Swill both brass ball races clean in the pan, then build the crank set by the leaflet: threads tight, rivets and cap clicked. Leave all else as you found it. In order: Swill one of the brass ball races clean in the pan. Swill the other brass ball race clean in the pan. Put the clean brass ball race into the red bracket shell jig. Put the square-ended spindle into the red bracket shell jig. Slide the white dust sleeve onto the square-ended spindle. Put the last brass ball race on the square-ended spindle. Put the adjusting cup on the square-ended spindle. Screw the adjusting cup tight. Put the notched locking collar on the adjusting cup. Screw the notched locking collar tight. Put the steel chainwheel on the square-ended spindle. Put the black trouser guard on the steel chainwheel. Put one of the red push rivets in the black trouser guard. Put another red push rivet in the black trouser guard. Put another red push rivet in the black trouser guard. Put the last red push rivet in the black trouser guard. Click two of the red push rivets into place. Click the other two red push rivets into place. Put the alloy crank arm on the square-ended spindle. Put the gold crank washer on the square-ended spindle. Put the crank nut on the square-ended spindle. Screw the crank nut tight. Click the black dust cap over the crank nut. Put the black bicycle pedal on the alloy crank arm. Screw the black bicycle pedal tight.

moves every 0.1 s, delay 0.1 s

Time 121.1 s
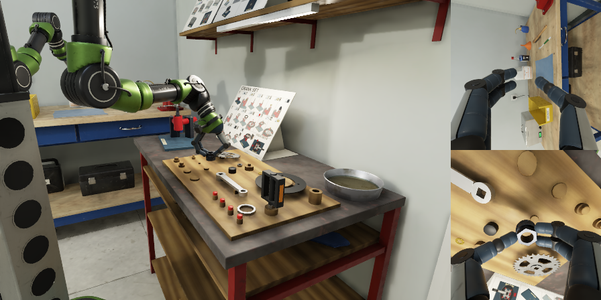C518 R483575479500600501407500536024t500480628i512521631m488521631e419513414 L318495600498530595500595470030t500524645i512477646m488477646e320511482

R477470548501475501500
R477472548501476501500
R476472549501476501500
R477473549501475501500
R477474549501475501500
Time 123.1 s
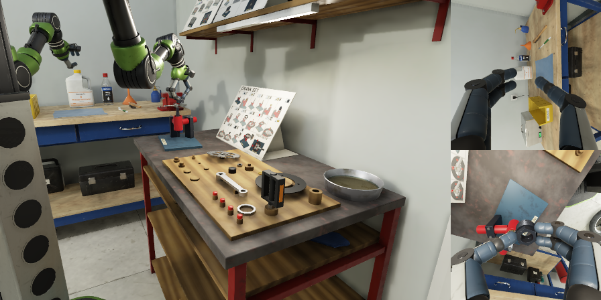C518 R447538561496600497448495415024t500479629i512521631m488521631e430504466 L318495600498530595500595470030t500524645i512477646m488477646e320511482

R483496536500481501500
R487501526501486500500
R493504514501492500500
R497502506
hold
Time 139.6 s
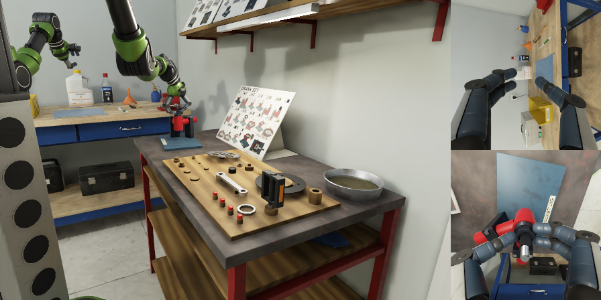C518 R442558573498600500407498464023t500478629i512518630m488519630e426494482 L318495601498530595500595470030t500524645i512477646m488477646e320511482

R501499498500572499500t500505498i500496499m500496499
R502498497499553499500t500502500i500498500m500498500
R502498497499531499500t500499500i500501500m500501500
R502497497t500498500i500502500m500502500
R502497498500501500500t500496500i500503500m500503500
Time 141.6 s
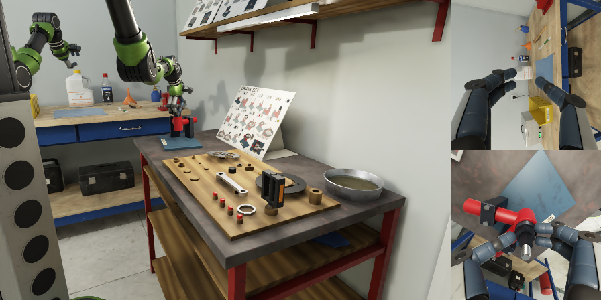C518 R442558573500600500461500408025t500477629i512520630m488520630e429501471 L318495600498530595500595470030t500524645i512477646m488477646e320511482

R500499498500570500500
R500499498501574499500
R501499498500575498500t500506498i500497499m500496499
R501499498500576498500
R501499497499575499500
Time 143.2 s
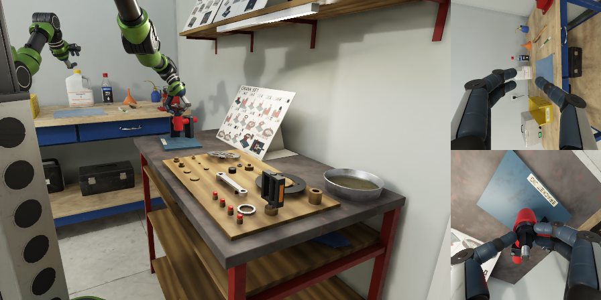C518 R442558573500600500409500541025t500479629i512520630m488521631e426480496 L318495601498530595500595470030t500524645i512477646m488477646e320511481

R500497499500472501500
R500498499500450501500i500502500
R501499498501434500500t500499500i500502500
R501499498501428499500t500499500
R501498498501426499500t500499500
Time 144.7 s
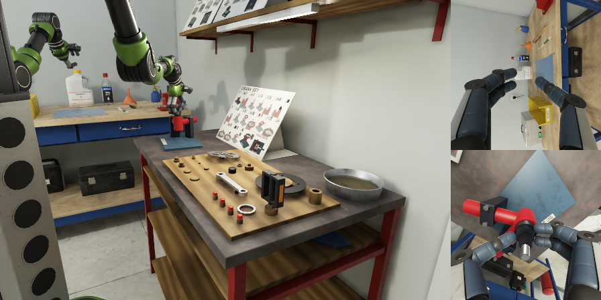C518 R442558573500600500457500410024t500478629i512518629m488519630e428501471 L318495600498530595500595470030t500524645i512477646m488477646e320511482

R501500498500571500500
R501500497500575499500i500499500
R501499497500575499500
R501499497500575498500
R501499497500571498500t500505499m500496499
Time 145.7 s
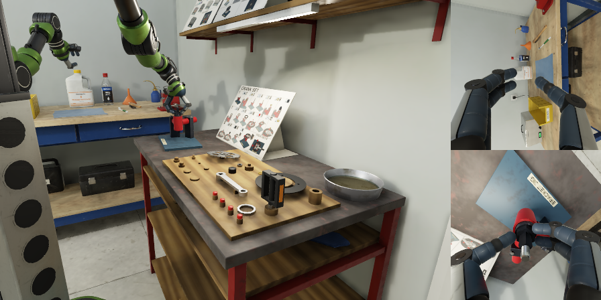C518 R442558573500600500409500541026t500476629i512518629m488521630e426481496 L318495601498530595500595470030t500524645i512477646m488477646e320511481

R500498499500454500500i500503500m500502500
R500499498500436500500i500504501m500502500
R501498498501428500500i500504501
R501498498501426499500m500501500
R502499498501426499500i500502501m500501500
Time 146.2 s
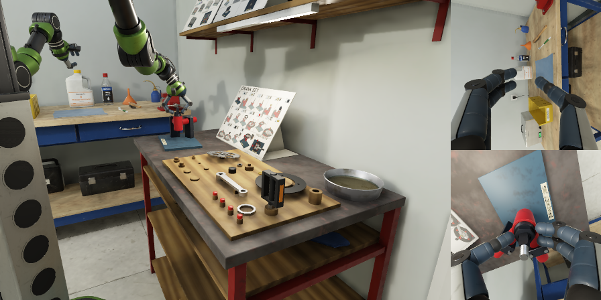C518 R442558573499600499404498472032t500475629i512523630m488524630e426495480 L318495600498530595500595470030t500524645i512477646m488477646e320511482

R501499499502427499500
R501499499502430500500t500500501i500497500m500497500
R501499500502449500500i500495500m500495500
R501499500502471500500m500495500
R501500500t500502499i500499500m500499500
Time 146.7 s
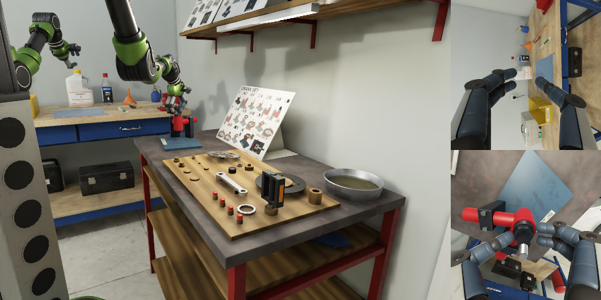C518 R442558573500600499464499407030t500474630i512521630m488521631e429501470 L318495600498530595500595470030t500524645i512477646m488477646e320511482

R500501499501499500500t500505498i500499499m500499499
R500501498500519500500t500505500i500498500m500498500
R500501498500542501500t500504500
R500500498500561501500t500501500i500499500m500499500
R501500498500570500500t500503498i500498499m500498499
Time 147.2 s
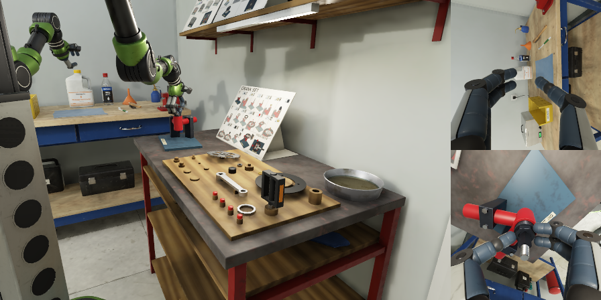C518 R442558573499600500446499416024t500477630i512518630m488518630e428500473 L318495600498530595500595470030t500524645i512477646m488477646e320511482

R501499498500574499500t500506496i500497498m500497498
R501499498500575499500
R501499498500575499500t500507497i500496498m500495498
R502498497499573499500
R502498497499556499500
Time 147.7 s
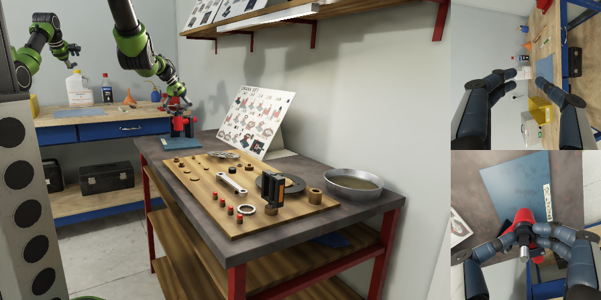C518 R442558573498600501400498503023t500478628i512518629m488518630e425487489 L318495601498530595500595470030t500524645i512477646m488477646e320511482

R502498496499533499500
R502498496499514499500
hold
hold
hold
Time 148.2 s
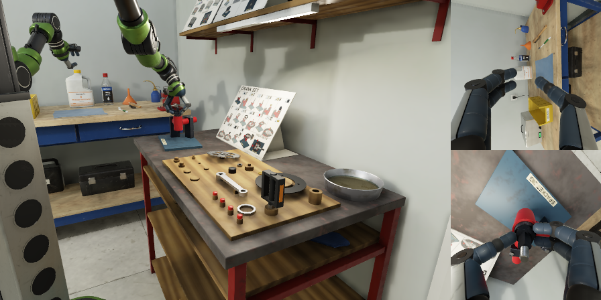C518 R442558573500600500409500541023t500479629i512519630m488519630e426480496 L318495601498530595500595470030t500524645i512477646m488477646e320511481

R501498496t500503499i500496499m500496499
Rt500501500i500499500m500499500
R501497496t500499500i500501500m500501500
R501497497500495500500t500497500i500502500m500502500
R500498498501476500500t500496499i500503499m500502499
R500498499501453500500t500498500
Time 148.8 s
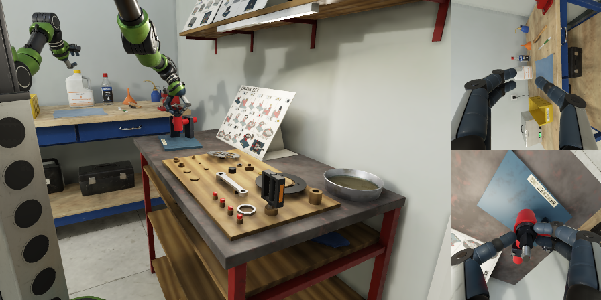C518 R442558573500600499408500540027t500477629i512520630m488522631e426481495 L318495600498530595500595470030t500524645i512477646m488477646e320511481

R500499499501436500500i500503500m500502500
R501498498500428500500m500502500
R501498498501426500500t500499500
R501499499501426499500t500499500
R501499499502427499500i500501500
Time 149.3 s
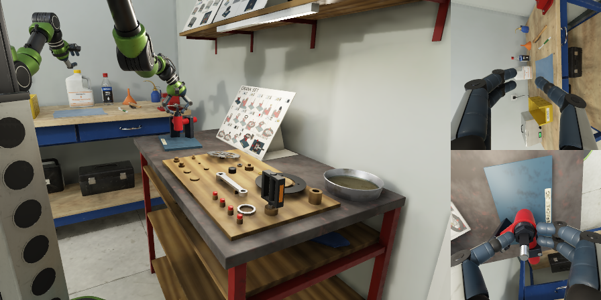C518 R442558573499600499412498453032t500474629i512523630m488524630e426497477 L318495600498530595500595470030t500524645i512477646m488477646e320511482

R501499500502430499500t500503500i500497500m500497500
R502499500502449500500t500504500i500495500m500495500
R501500500502471500500t500499500
Rt500501500i500501500m500501500
R500501498501499500500t500502499i500500499m500500499
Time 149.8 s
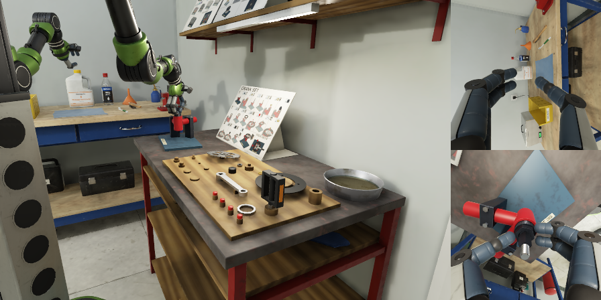C518 R442558573500600500467500405027t500475629i512520630m488520630e429502470 L318495600498530595500595470030t500524645i512477646m488477646e320511482

R500501498500519500500t500506498i500498499m500498499
R500501498500541501500t500507497i500496499m500496499
R500500498500560500500i500497499m500497499
R500499498500570500500t500507497i500497499m500496499
R500499498500574499500
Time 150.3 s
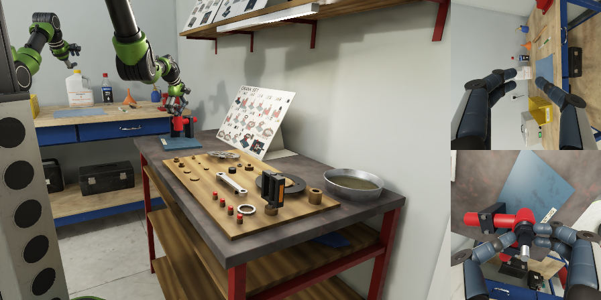C518 R442558573499600500431499427024t500478628i512518629m488519630e427499475 L318495601498530595500595470030t500524645i512477646m488477646e320511482

R501499498500576499500
R501499498500576499500i500498500
R501499497499574499500t500505498
R501498496499557498500t500502500i500499500m500498500
R501497496499534498500t500499500i500501500m500501500
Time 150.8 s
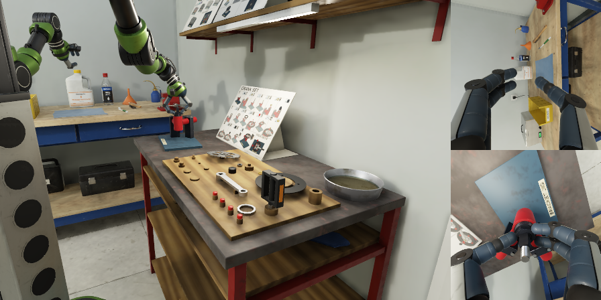C518 R442558573498600501402498522022t500478628i512516629m488519630e426483493 L318495600498530595500595470030t500524645i512477646m488477646e320511482

Rt500498500i500502500m500502500
R502497497499502500500t500496500i500504500m500502500
R501497498500482500500t500497500
R501498499500459500500t500499501i500505501m500503500
R500499499500439500500i500504501
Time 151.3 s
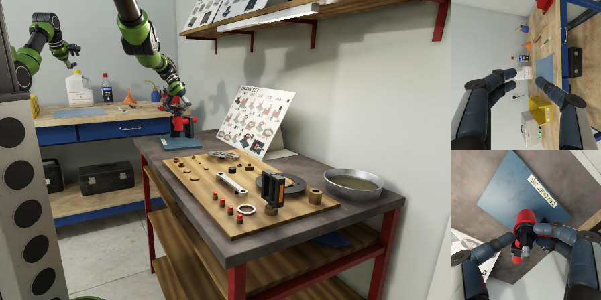C518 R442558573500600500405500532029t500475628i512520629m488522630e425484492 L318495600498530595500595470030t500524645i512477646m488477646e320511481

R501498498500429500500t500500501i500504501
R501498498501426499500
R501498498501426499500
R501499498502427499500
R501499499502428500500t500502500i500499501m500499500
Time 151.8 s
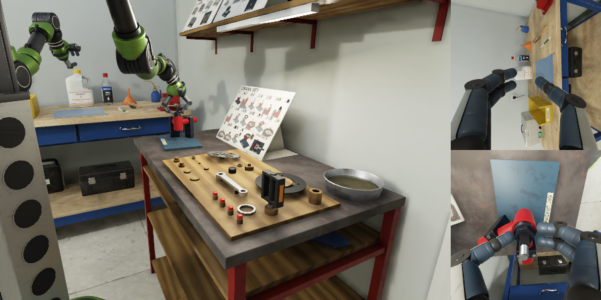C518 R442558573499600499421499439032t500475629i512524630m488524630e427499475 L318495600498530595500595470030t500524645i512477646m488477646e320511482

R502499500502444500500t500501500i500496501m500495500
R501500500i500495500
R501500500501486500500i500495500m500495500
R499501499501497500500t500502499i500500499m500501500
R499501498500515500500t500505498i500499499m500500499
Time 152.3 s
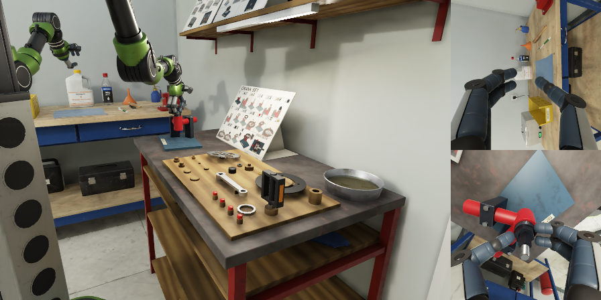C518 R442558573500600500468500405027t500475630i512519631m488519630e429502470 L318495600498530595500595470030t500524645i512477646m488477646e320511482

R500501498500537500500t500507496i500498498m500498498
R500500498500557500500t500507497
R500500498500569500500t500507497i500497499m500497499
R500499498500574499500
R501499497500575499500t500506498i500498500m500498500
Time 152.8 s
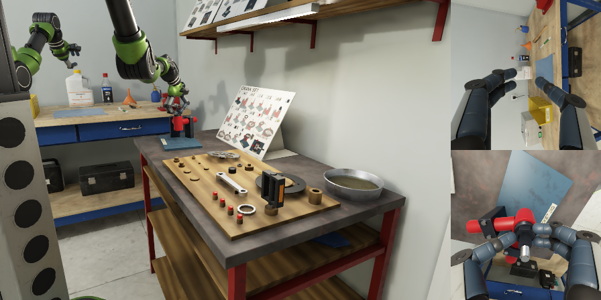C518 R442558573498600499420498440022t500478628i512517629m488518629e426497477 L318495601498530595500595470030t500524645i512477646m488477646e320511482

R501499497500575498500t500506498i500498500
R501499497500575499500t500506498m500497500
R501498497499561498500i500498500
R501498496499539498500
Rt500506498
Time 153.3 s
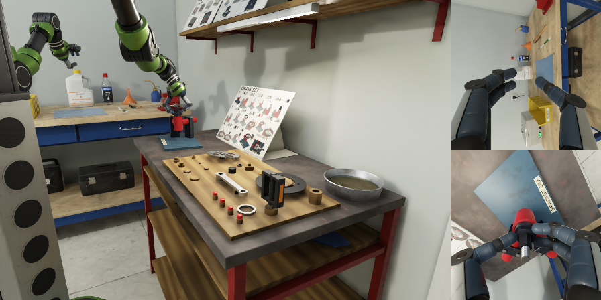C518 R442558573499600501405499532021t500479628i512517629m488518629e426482495 L318495600498530595500595470030t500524645i512477646m488477646e320511481

Ri500497499m500496499
hold
hold
Rt500504498m500497499
R500498497t500501500i500499500m500499500
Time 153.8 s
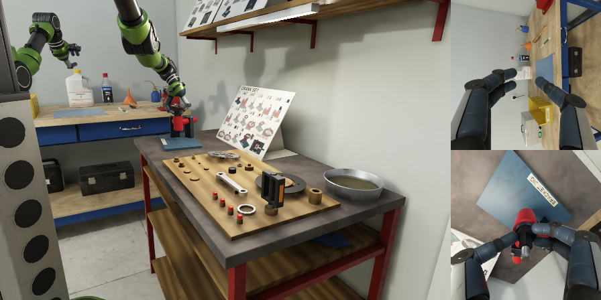C518 R442558573500600500409500541021t500480628i512517629m488518629e426480496 L318495601498530595500595470030t500524645i512477646m488477646e320511481

R500497497t500499500i500501500m500501500
R500497497500496500500t500497500i500503500m500502500
R500497498500477500500t500496500i500504500m500503500
R501498499500454501500i500504500m500503500
R501499498500436500500i500504500m500503500
R501499498501429500500
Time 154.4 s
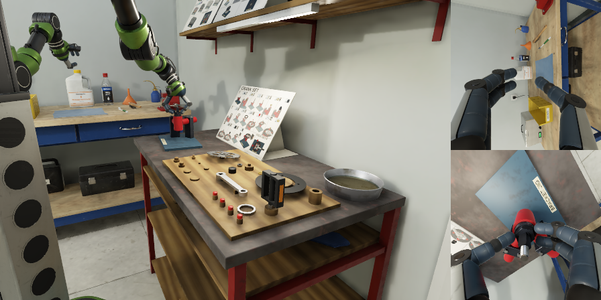C518 R442558573499600499400499503029t500475629i512521629m488522630e425489488 L318495600498530595500595470030t500524645i512477646m488477646e320511482

R501499498501426499500m500502500
R501499498501426499500
R502499499501427499500
R501498499502431500500t500499501i500498501m500497501
R501499500502449500500i500496501m500496501
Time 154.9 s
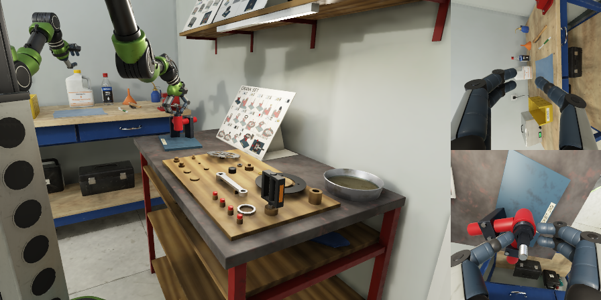C518 R442558573500600498446498416032t500474629i512523630m488524630e428500472 L318495600498530595500595470030t500524645i512477646m488477646e320511482

R501500500502471500500m500496500
R501501499t500501499i500501500m500500499
R501501499501499500500t500505498i500499499m500499499
R500501498500519500500t500507497i500497499m500497499
R500501498500541500500t500499501i500500501m500500501
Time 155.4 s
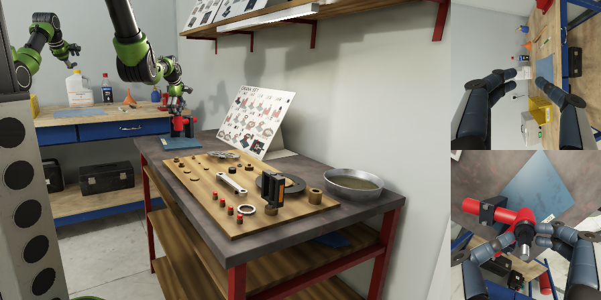C518 R442558573500600500465500407026t500476628i512520630m488520630e429502470 L318495600498530595500595470030t500524645i512477646m488477646e320511482

R500500498500560500500t500501500i500499500m500499500
R501500498500570500500t500504498i500498499m500498499
R501499498500574499500t500507496i500496498m500497498
R501498499500576499500t500506497m500497499
R501498499500576498500t500506498i500497499m500496499
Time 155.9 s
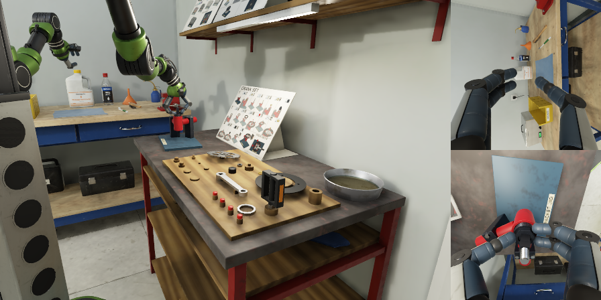C518 R442559573498600500404498471023t500478627i512517629m488519629e426494481 L318495600498530595500595470030t500524645i512477646m488477646e320511482

R501498499500574498500t500504499
R502497498499556498500t500502500i500499500m500498500
R502496497499533499500t500499500i500501500m500501500
Rt500498500i500502500m500502500
R502496497500502500500t500497499
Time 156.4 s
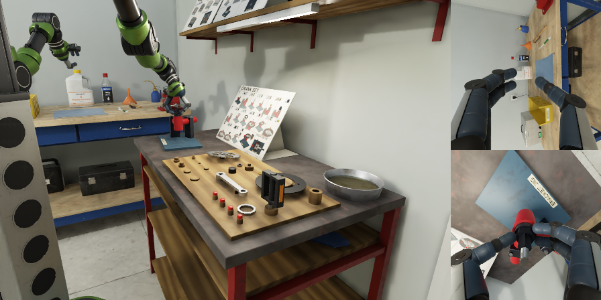C518 R442558573500600500409500540025t500477628i512519630m488521630e426481495 L318496601498530595500595470030t500524645i512477646m488477646e320511482

R501497498500482500500t500499499m500501499
R501498498500458500500t500501500i500502500m500501500
R500499498500439500500t500501501i500504500m500502500
R500499498500429500500t500500502i500504501m500503501
R501499498500427499500t500499502i500503501
